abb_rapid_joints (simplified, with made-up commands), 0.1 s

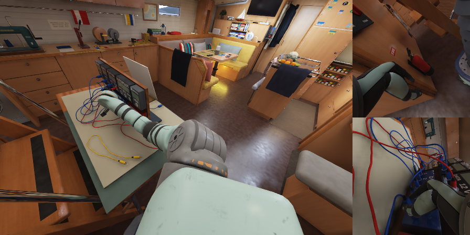R joints 38 34 11 65 15 -87 38, 565 -573 910, -18 -41 -89, 85 -52 7, 4, tips 14 27 104, 13 50 106, 6 38 53. L joints -27 31 -23 74 5 3 16, 131 338 538, 0 0 -100, -99 17 0, 13, tips 13 -21 105, 13 -57 105, 5 -37 62. Torso joints 280. Base. Head -72 40. Camera 62 -81 1416, 17 -73 -66, -95 -30 8
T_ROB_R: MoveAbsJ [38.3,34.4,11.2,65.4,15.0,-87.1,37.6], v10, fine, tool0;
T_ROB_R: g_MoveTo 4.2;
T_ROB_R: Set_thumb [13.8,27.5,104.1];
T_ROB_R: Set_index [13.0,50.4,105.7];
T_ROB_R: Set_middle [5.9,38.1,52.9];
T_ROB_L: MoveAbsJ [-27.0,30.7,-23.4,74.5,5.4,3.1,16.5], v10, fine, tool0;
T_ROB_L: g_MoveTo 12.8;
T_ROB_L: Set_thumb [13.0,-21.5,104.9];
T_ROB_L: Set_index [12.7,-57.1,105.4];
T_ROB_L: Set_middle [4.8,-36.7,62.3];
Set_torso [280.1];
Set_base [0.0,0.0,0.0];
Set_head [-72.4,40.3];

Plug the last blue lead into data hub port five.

T_ROB_R: MoveAbsJ [38.4,34.6,11.1,64.9,15.0,-86.7,37.4], v20, fine, tool0;
T_ROB_R: g_MoveTo 0.0;
T_ROB_R: Set_thumb [16.8,45.4,97.2];
T_ROB_R: Set_index [16.0,32.5,98.6];
T_ROB_R: Set_middle [5.9,38.3,53.0];
T_ROB_L: Set_thumb [12.6,-21.3,104.9];
T_ROB_L: Set_index [12.6,-56.8,105.4];
T_ROB_L: Set_middle [4.7,-36.8,62.5];
